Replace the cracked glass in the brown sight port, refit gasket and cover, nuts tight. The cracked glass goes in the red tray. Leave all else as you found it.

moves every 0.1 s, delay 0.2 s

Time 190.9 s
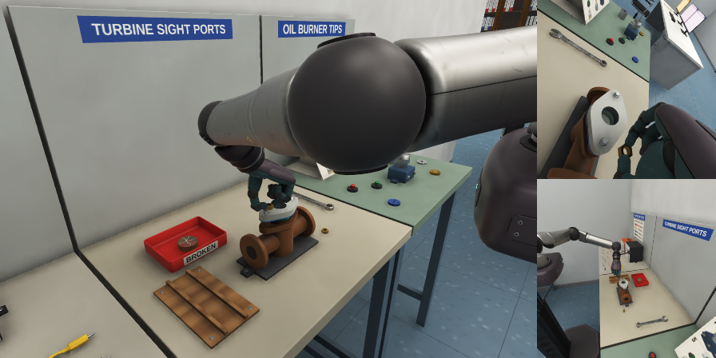C524 R500588408499600498576501565005t518532607i518560608m506545562r490543556l478541551e518514311

R500514504
R502512501
R502508500
hold
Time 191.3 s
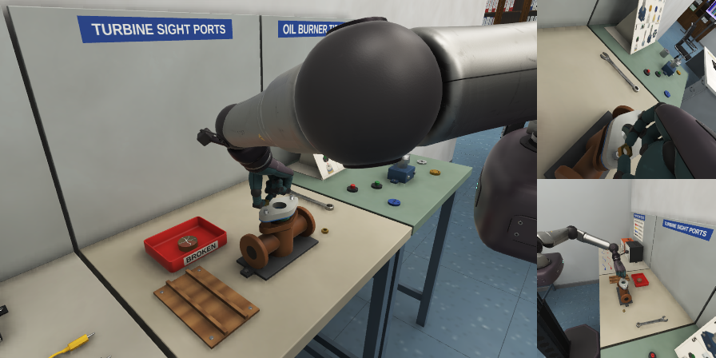C524 R499591413500600499550500586005t518532607i518560608m506545562r490543556l478541551e518513309

R501501500
hold
hold
hold
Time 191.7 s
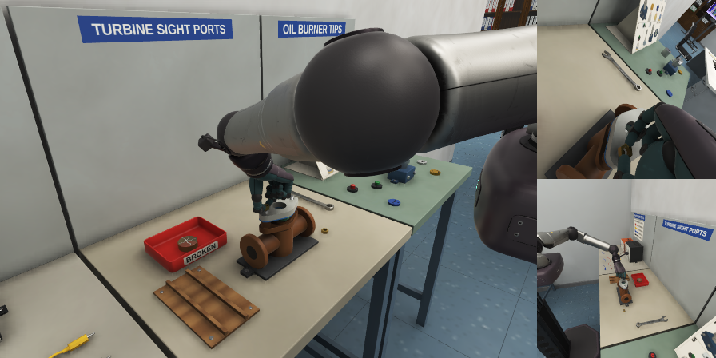C524 R499593413500600500550500586005t518532607i518560608m506545562r490543556l478541551e518514309

hold
R502500500
R502501500
R502503500
hold
R501502500500502500500
R501501500500513500500
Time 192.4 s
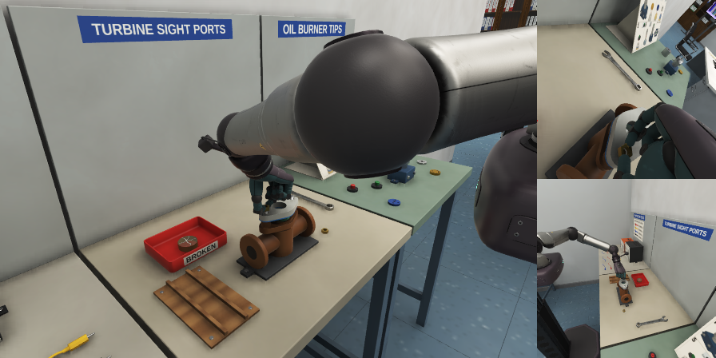C524 R499594413500600500550500586005t518532607i518560608m506545562r490543556l478541551e518515309

R501501500500528500500
R501501499500547500500
R500501499500560500500
R500501499500568500500
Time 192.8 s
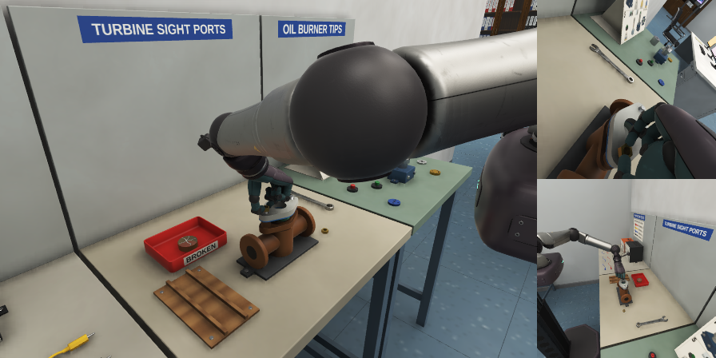C524 R499594413500600500572500569005t518532607i518560608m506545562r490543556l478541551e516517314

R500501499500571500500
R500501499499571500500
R500500500499571500500
R500500500499571500500e500485569
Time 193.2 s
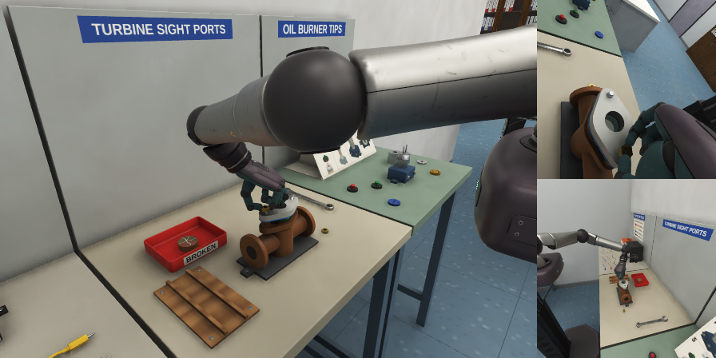C524 R498594412500600501600500493005t518532606i518560608m506545562r490543556l478541551e511517337

R500500500499572500500e504474562
R500500501499572501500e507469554
R500500501499572501500
R500500501500572501500t500510495i503487492
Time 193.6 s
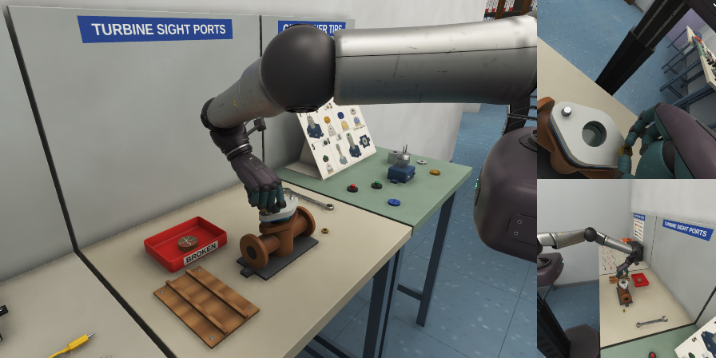C524 R498594413500600501568500427005t517532606i518560608m506545562r490543556l478541551e511512354

R500500501500572500500
R500500502499572500500
R501500502499571501500
R502500502499571501500
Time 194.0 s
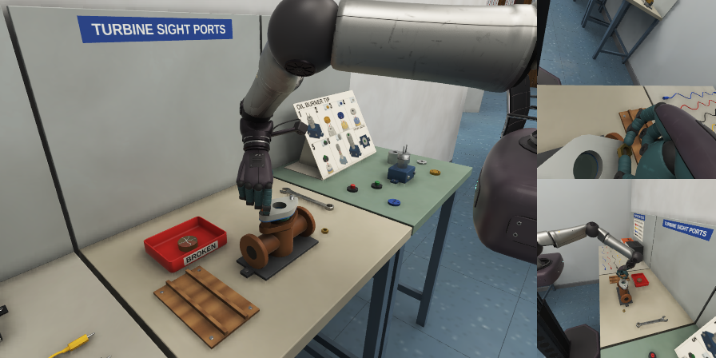C524 R497594413500600501489501401005t517532606i520560608m506545562r490543556l478541551e514502365

R502500502500571500500i500488493e501471481
R502500501500571500500
R502500501500571500500e500473466
R502500501500571500500
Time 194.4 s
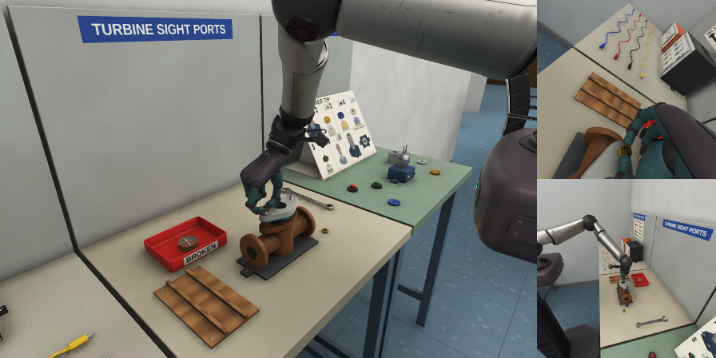C524 R497594414500600500412500453005t517532606i520560608m506545562r490543556l478541551e515489361

R502500501500571500500e503476455
R502500501500570500500
R503500500501570500500e507480451
R503500500500570500500
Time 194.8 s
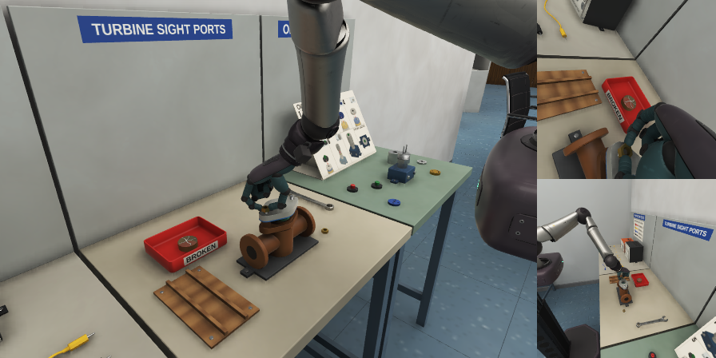C524 R498594414500600500404500527005t517532607i520560608m506545562r490543556l478541551e515482351

R502500500500571500500
R502500499500571500500
R502500499500571500500
R502500499500571499500e499501505
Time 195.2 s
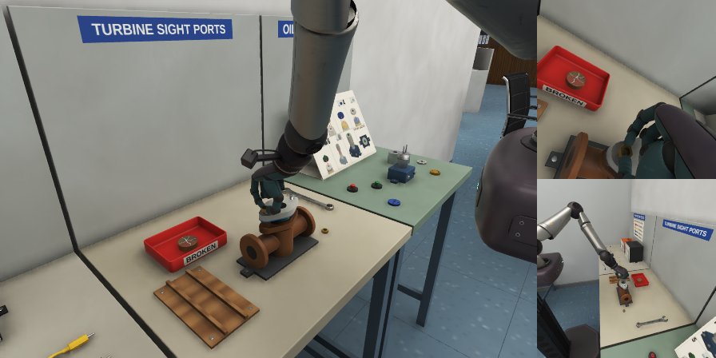C524 R499594414499600500457500590005t516532607i519559608m506545562r490543556l478541551e518474337

R501500499500571499500
R501500499500571499500
R501500498500570500500e489524531
R500500499499570500500
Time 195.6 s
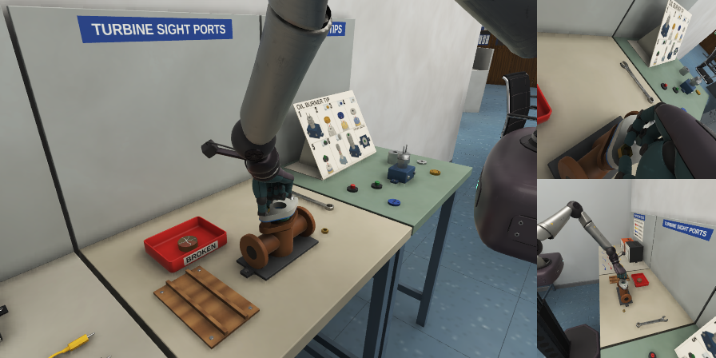C524 R499594413500600501550500586005t516532607i519559608m506545562r490543556l478541551e518475338

R500500499499570500500t502508496i501491495
R499500499499571500500t500503499i500497499
R499500500499567500500t500499500i500501500
R500500500499547500500t500496500i500503500
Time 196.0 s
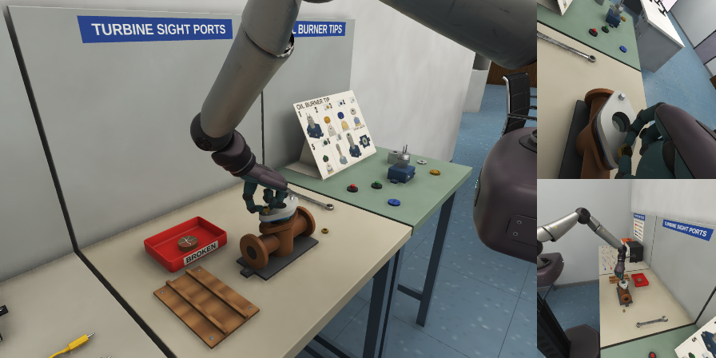C524 R499594412500600501598500518005t517532607i520560608m506545562r490543556l478541551e515485353

Rt499494500i500505500
Rt500493501i499508499m500499505r500498504l500499501
Rt500497500i498505500m500498507r500499504l501498505
Rt501500500i498502500m500498507r500498507l500499504
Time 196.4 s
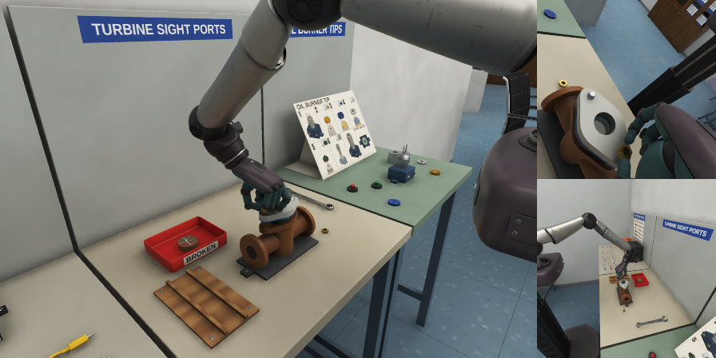C524 R498594412501600500597499477012t516527607i519564608m506545563r490543556l478541551e515489362

Rt501502499m500500506l500499502
R501499501m500500505r500500503l500500502
R501499501r500500502
R500499501r500500502
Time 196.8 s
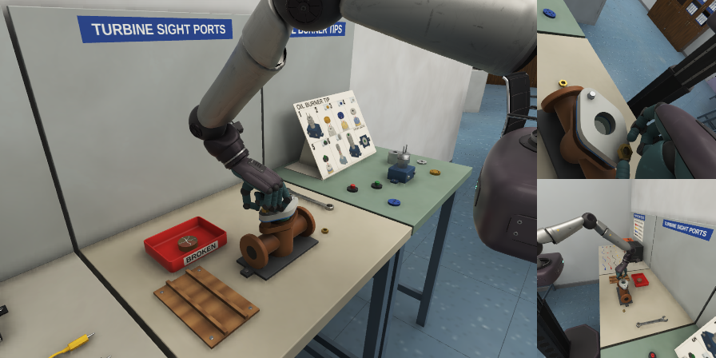C524 R498594412500600500597500477014t517526607i517568608m506543572r490540563l478540556e515489362

Rl500500502
R501500501r500500501
hold
Rr500500501l501500501
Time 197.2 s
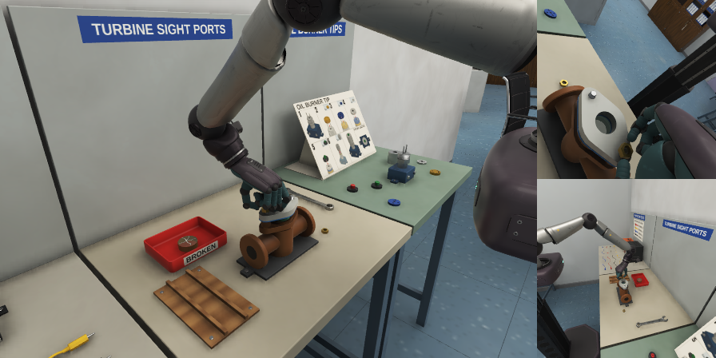C524 R498594413500600500597500478013t517527606i517567608m506543574r490540565l478540558e515489362

hold
R502499500500488501500
R503499500501465501500
R503499500501444501500
R503499500501433500500
